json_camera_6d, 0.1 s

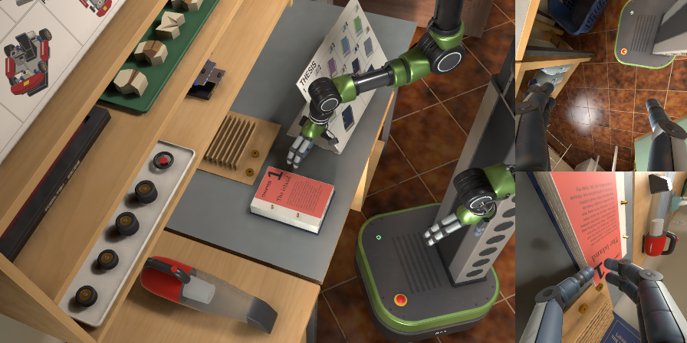R 112 -29 1674, -45 84 30, -42 10 -90, 14, tips 0 -18 146, 12 13 146, -12 13 146. L 517 166 1480, -20 59 78, 95 -7 29, 126, tips 0 75 145, 12 -74 147, -12 -74 147. Base. Camera 1485, -8 -54 -84
{"right": {"position": [0.112, -0.029, 1.674], "rotation": [0.789, 0.532, -0.306, -0.418, 0.101, -0.903], "gripper": 0.014, "thumb": [0.000, -0.018, 0.146], "index": [0.012, 0.013, 0.146], "middle": [-0.012, 0.013, 0.146]}, "left": {"position": [0.517, 0.166, 1.480], "rotation": [-0.224, -0.806, 0.548, 0.954, -0.067, 0.291], "gripper": 0.126, "thumb": [0.000, 0.075, 0.145], "index": [0.012, -0.074, 0.147], "middle": [-0.012, -0.074, 0.147]}, "base": [0.000, 0.000, 0.000]}

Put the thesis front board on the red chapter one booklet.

{"right": {"position": [0.059, -0.047, 1.665], "rotation": [0.893, 0.446, -0.066, -0.209, 0.278, -0.938], "gripper": 0.014, "thumb": [0.000, -0.017, 0.145], "index": [0.012, 0.014, 0.146], "middle": [-0.012, 0.014, 0.146]}, "left": {"position": [0.516, 0.167, 1.480], "rotation": [-0.224, -0.806, 0.548, 0.955, -0.068, 0.290], "gripper": 0.126, "thumb": [0.000, 0.075, 0.145], "index": [0.012, -0.074, 0.147], "middle": [-0.012, -0.074, 0.147]}, "base": [0.000, 0.000, 0.000]}
